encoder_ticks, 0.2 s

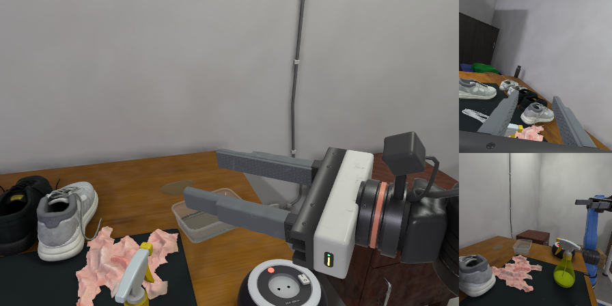R joints 0 -32 131 -94 44 -92, 695 -257 352, 72 -69 -7, -67 -72 20, 64. Camera 772 84 562, -25 -86 -45, -96 27 1
2043,1689,3541,977,2551,1002,64

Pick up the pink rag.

2148,1710,3541,920,2451,1033,64
